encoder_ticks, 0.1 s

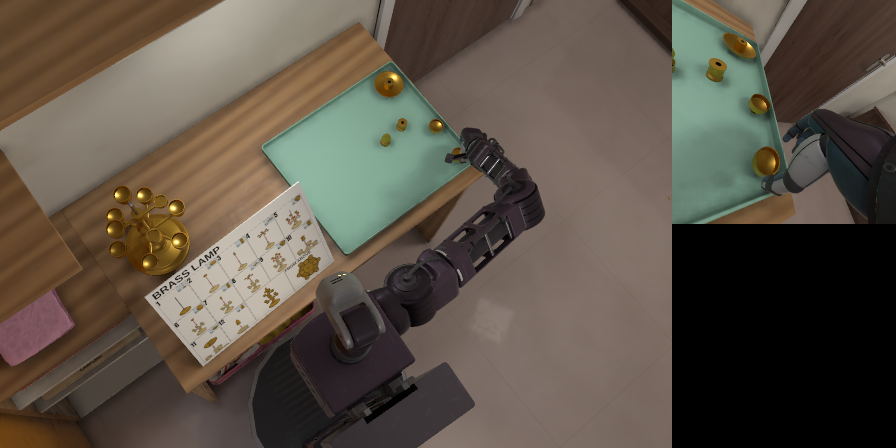R joints 62 86 -111 71 60 -11 60, 353 -617 57, 0 1 -100, 79 -61 0, 35, tips 13 7 104, 12 72 105, 5 37 62, -8 34 56, -18 33 50. Torso joints 678. Base. Camera -34 166 1688, 23 -22 -95, -55 -83 6
2752,3030,787,2856,2725,1919,2733,35,13,7,104,12,72,105,5,37,62,-8,34,56,-18,33,50,678,0,0,2048

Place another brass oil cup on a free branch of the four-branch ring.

2740,3024,790,2851,2690,1922,2772,35,13,7,105,12,71,105,5,37,62,-8,34,56,-17,33,50,679,0,0,2048
